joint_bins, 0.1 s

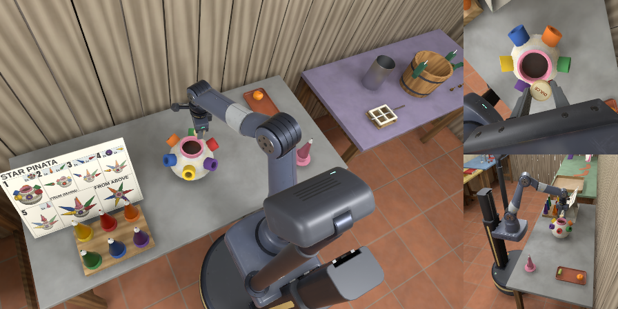R joints -16 31 76 -1 73 -62, 519 127 266, 1 -1 -100, 98 -20 1, 40. Torso joints 491. Base. Camera -103 433 1275, 41 -32 -86, -45 -89 12

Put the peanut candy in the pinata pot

128 129 129 128 127 128 80 128 128 128 128
